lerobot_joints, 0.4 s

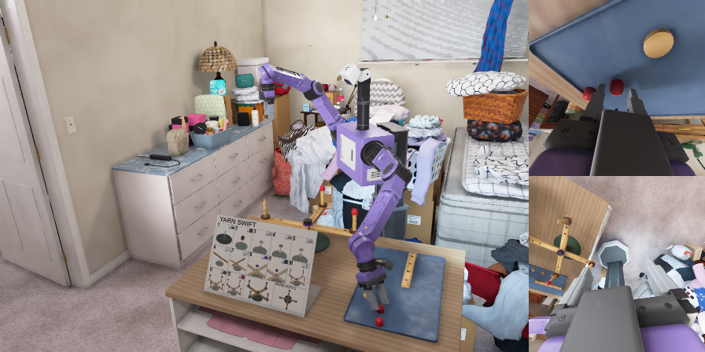R joints 153 9 43 54 28 -139 82, 497 -132 1338, 0 0 -100, 0 -100 0, 94. L joints 130 76 5 59 -67 -66 -66, 331 798 836, -18 40 -90, -91 -41 0, 42. Torso joints 752. Base. Camera 904 1907 1770, -16 -92 -34, -98 20 -6
{"right_j1.pos": 152.9, "right_j2.pos": 8.9, "right_j3.pos": 43.2, "right_j4.pos": 54.5, "right_j5.pos": 27.5, "right_j6.pos": -139.2, "right_j7.pos": 82.5, "right_grip.pos": 100, "left_j1.pos": 129.7, "left_j2.pos": 76.5, "left_j3.pos": 4.6, "left_j4.pos": 58.9, "left_j5.pos": -66.8, "left_j6.pos": -65.9, "left_j7.pos": -66.0, "left_grip.pos": 44, "t1.pos": 751.7, "forward.pos": 0.0, "left.pos": 0.0, "turn_left.pos": 0.0}

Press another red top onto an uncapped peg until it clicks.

{"right_j1.pos": 152.8, "right_j2.pos": 8.9, "right_j3.pos": 43.2, "right_j4.pos": 54.4, "right_j5.pos": 27.6, "right_j6.pos": -139.3, "right_j7.pos": 82.5, "right_grip.pos": 100, "left_j1.pos": 123.6, "left_j2.pos": 75.1, "left_j3.pos": 7.0, "left_j4.pos": 57.5, "left_j5.pos": -64.7, "left_j6.pos": -63.0, "left_j7.pos": -67.1, "left_grip.pos": 44, "t1.pos": 751.7, "forward.pos": 0.0, "left.pos": 0.0, "turn_left.pos": 0.0}
